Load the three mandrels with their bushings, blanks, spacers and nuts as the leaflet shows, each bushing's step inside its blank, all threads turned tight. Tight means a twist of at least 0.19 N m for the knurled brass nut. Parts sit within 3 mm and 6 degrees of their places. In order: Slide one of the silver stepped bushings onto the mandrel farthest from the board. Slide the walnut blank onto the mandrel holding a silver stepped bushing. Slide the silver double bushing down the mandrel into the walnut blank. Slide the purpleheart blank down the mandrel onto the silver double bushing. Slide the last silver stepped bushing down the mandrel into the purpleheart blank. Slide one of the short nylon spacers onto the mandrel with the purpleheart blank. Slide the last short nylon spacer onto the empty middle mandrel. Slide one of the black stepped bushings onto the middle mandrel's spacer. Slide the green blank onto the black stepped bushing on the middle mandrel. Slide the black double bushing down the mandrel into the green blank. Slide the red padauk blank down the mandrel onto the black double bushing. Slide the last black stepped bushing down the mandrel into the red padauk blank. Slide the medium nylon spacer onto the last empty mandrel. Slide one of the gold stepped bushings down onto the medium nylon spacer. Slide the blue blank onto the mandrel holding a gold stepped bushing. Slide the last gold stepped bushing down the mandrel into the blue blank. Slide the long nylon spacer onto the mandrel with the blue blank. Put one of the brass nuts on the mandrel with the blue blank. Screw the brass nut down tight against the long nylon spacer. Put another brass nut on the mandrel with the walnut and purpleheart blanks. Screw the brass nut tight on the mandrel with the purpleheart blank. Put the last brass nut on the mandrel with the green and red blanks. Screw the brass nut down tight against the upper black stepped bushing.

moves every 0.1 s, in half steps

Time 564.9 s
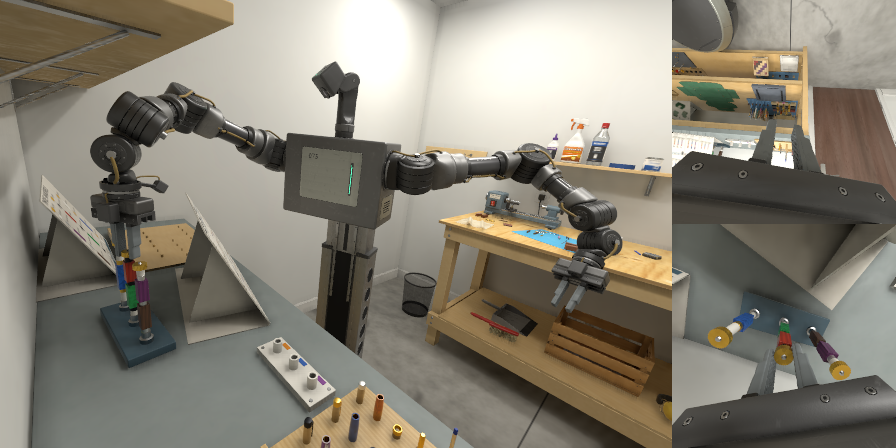C516 R393575405500600500599500485024e395493466 L656595428445574461551493414022e654508498

R500500500500388500500
R500500500500386500500
R498500499499388502500e503488503
R499500502499388502500e497498501
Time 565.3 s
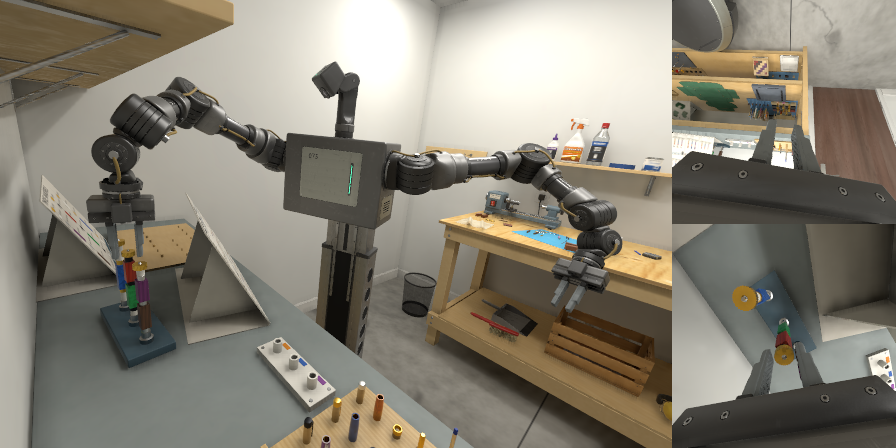C516 R393575405500600500582500557032e397490467 L656595428445574461551493414022e654508498

R500500500500388500500
R500500500500386500500e500498500
R500498500500386500500e500500500
R499498502500386500500
